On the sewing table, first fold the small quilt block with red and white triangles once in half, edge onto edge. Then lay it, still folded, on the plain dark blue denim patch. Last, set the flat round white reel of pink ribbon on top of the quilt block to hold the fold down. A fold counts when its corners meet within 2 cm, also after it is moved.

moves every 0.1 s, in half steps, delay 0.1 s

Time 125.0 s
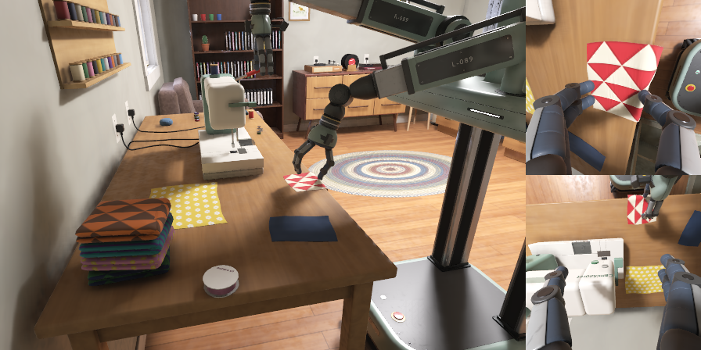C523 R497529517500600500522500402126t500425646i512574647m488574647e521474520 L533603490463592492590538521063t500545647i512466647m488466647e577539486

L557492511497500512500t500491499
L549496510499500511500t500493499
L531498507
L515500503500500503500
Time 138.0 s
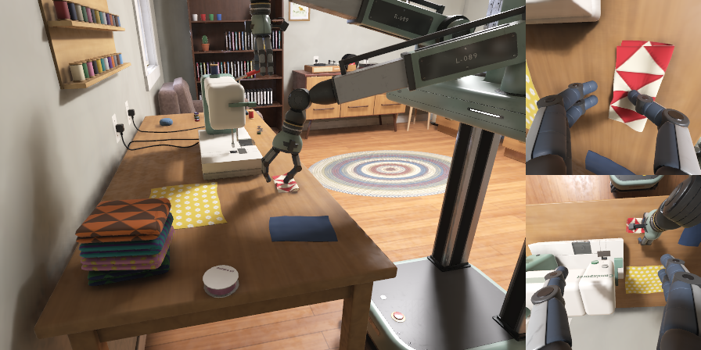C523 R497529516500600500522500402126t500425646i512574647m488574647e521474520 L509607485473596495594528518042t500529645i512470647m488470647e549541482

L573500512498498507500t500505502
L579500514499494508500t500506502
L578500513499494508500
L574500514498494507500t500507501
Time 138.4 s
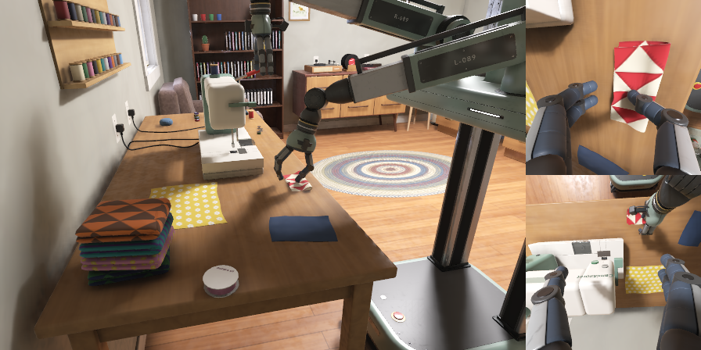C523 R497529517500600500522500402126t500425646i512574647m488574647e521474520 L521607488468595494593532518042t500529645i512470647m488470647e565541484

L563502509499494506500
L550500509t500508501
L534492504500496503500
L520484502t500508501
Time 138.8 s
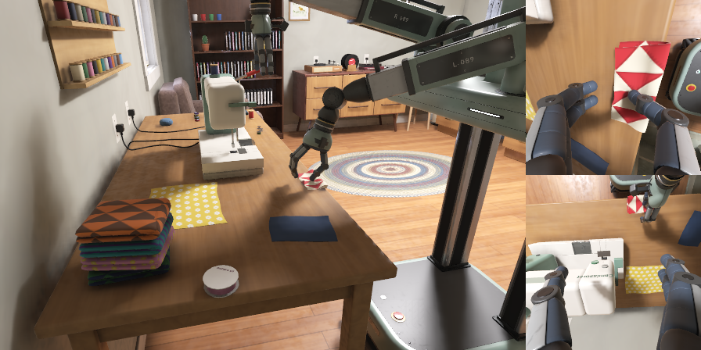C523 R497529517500600500522500402126t500425646i512574647m488574647e521474520 L530606489466594493591535520043t500530645i512470647m488470647e573541485

L515476503498500504500
L519474505499500508500t500501500
L536480507499500511500t500496499
L551488511497500512500t500495499
